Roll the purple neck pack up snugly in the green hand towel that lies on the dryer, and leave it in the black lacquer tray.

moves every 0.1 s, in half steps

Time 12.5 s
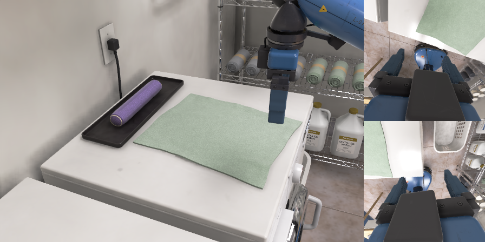C533 R575595514500600500529500596094e646559487 L546595406500600500529500596094e618561381

hold
B502500503
B505501512
B510502523
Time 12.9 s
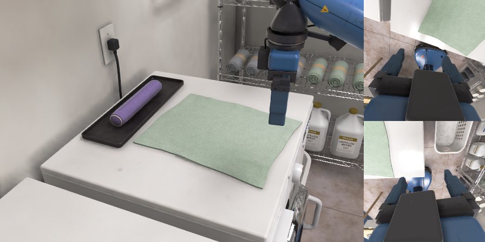C533 R571595511500600500526500596094e644559486 L545594402500600500526500596094e617561380

B516503534
B521504544
B524505553
B527506559
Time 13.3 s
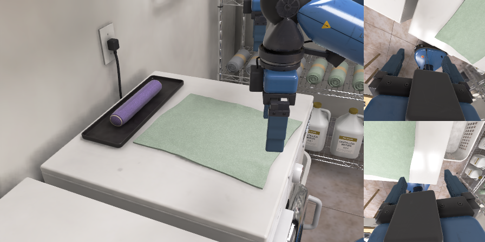C533 R548595492500600500512500599094e626559479 L538595381500600500512500599094e614561371

B529507563
B529507565
B529506566
B528506563
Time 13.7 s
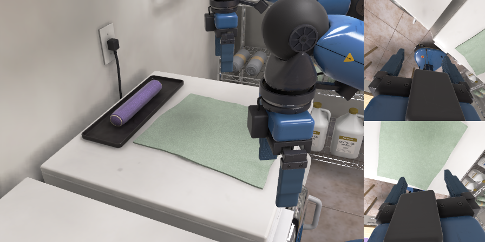C533 R521595461500600500492500600094e601559464 L534595350500600500492500600094e610561355

B526506559
B524505552
B520504544
B516503535
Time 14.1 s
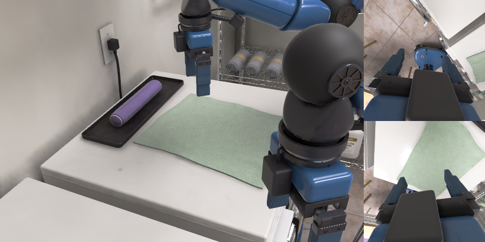C533 R505595434500600500477500597094e583559448 L535595326500600500477500597094e610561342

B510502524
B505501512
hold
hold
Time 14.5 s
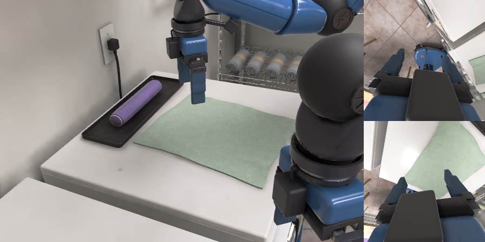C533 R503595428500600500474500597094e578559443 L536595321500600500474500597094e610561339

hold
R500500500 L500500500
hold
hold
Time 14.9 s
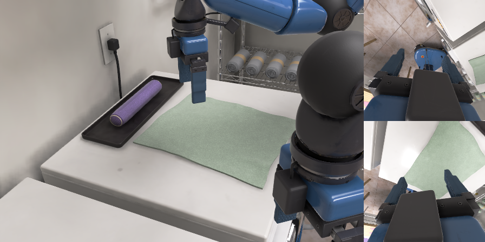C533 R503595428500600500474500597094e578559444 L536595321500600500474500597094e610561339

hold
hold
R498498507500498500496 L501498508501504502493
R483498528504484505500 L501496540502520510500
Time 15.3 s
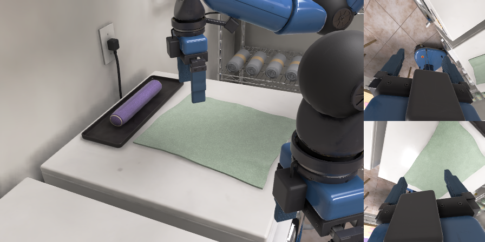C533 R503595429500600500472499596094e578559444 L536595323498600501477499597094e610561339

R465500554509470507493 L500494577502536516485
R452500581510464509500 L499490608499542513500
R441498598510462509496 L497488626497544508489
R435498604510462509500 L499488631493544505500
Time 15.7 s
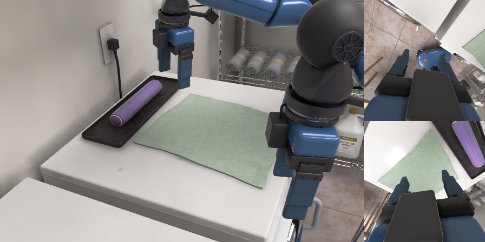C533 R491595447492599507446490584083e574556449 L536593347490599501510500600072e615565347

R435498604510462509496 L498490629493544503493
R433498605513462510500 L498490629493544503500
R433496603513462510497 L498488627494544500492
R436496600510464509500 L498490629493544498500
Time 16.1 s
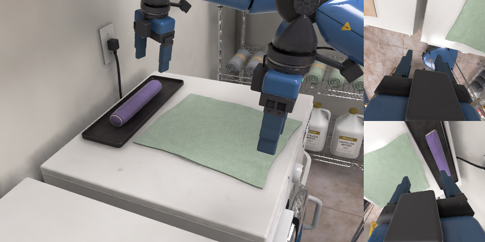C533 R476595471483598511425480564076e566550457 L535590376489599498543506590057e614564358

R439496597510464509496 L500490627494544500493
R446498583511462511500 L499490614494544502500
R457498566511464511500 L499490592497542503500
R477496535507478506500 L501494553499526503500
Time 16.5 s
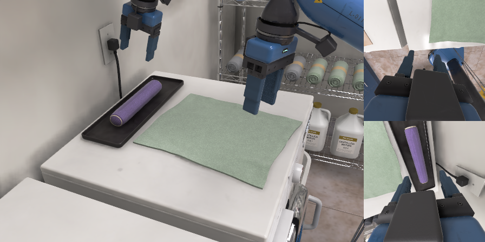C533 R465595488474596512413472540072e559542465 L535588399487599498569511572050e611560369

R495496508
R500498496501500502500
hold
hold
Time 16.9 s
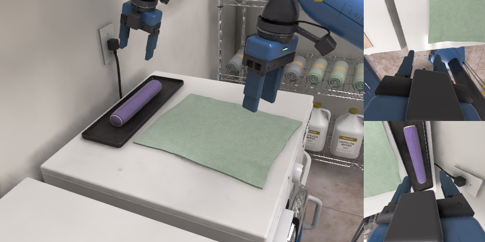C533 R465594487473596512413471539072e559542466 L535588399486599498569511571050e611559370

hold
R499504503 L501504502
R500512500e500514500 L501514502e502516499
R502526499e500532500 L500528500e500532500
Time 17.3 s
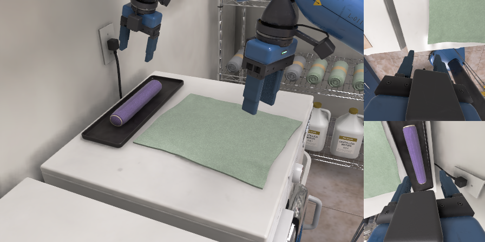C533 R465597488473596512413471539072e559543466 L535591400486599498569511571050e611561370

R501542497e500542500 L501540497e500542500
R499550498e500542500 L499550498e504544499
R500548500e500540500 L500550500e504544499
R501544502e500540500 L501544502e502542499
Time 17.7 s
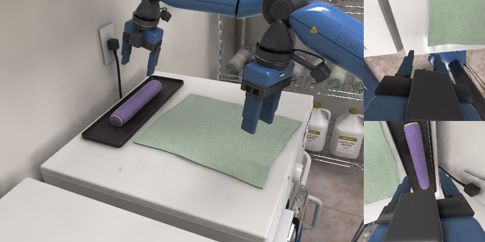C533 R465607487473596512413471539072e559552466 L535602400486599498569511571050e611570370

R501538502e500540500 L501538502e500540500
R500538500e500540500 L500538500e500540500
R500538500e500540500 L502538499e502542499
R499540498e500542500 L502540499e502542499
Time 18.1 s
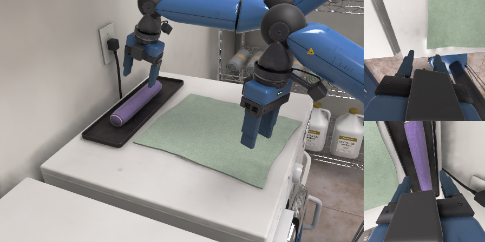C533 R465617487473596512413471539072e559561466 L535611400486599498569511571050e611579370

R500540500e500542500 L500540500e500542500
R500534500e500542500 L500534500e498540501
R500520500e500536500 L500522500e496534501
R502506499
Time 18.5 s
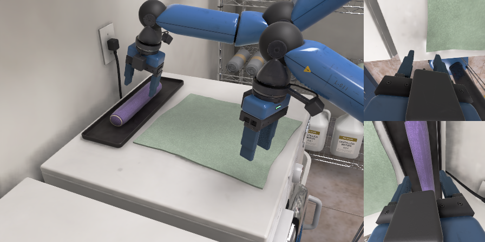C533 R465623487473596512413471539072e559570466 L535617400486599498569511571050e611588370

hold
hold
hold
hold
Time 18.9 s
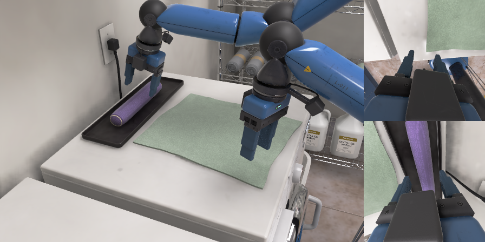C533 R465623487473596512413471539072e559571466 L535617400486599498569511571050e611588370

R495520504500500500497
R490538508500502500500
R488544509
R488544509
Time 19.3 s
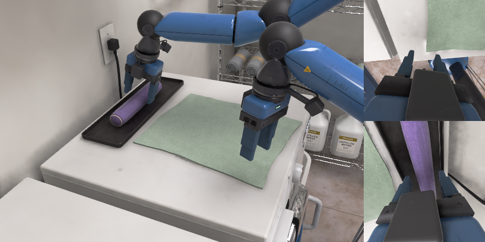C533 R463631489474596512413471540069e557568467 L535617400486599498569511571050e611588370

R491538505
R493530505
R497516503
R500502500500502500500
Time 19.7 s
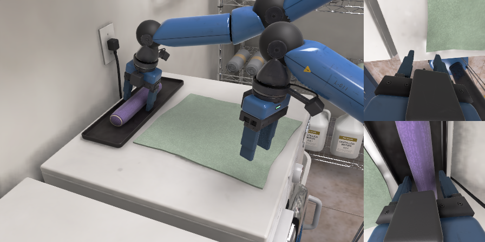C533 R462636490474596512413471540069e554563468 L535617400486599498569511571050e611588370

hold
R500498500500500500472
hold
hold
